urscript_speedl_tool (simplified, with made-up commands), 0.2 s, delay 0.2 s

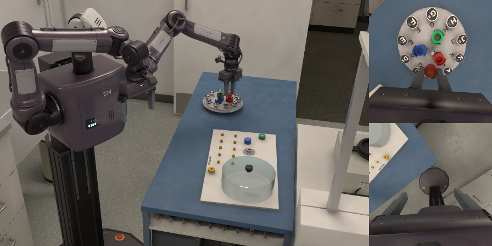R -147 736 1308, 0 100 0, -71 0 -71, 110. L 230 980 1941, 0 100 0, 81 0 59, 28. Base. Camera 1952, 1 51 86, 100 -1 0

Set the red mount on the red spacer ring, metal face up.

right: speedl(in_tool([0.000, 0.000, 0.000, 0.00, 0.00, 0.00]), a=5)
right: rq_move(0)
left: speedl(in_tool([0.017, 0.017, 0.017, 0.00, 0.00, -0.02]), a=5)
left: rq_move(255)
set_base([0.000, 0.000, 0.00])
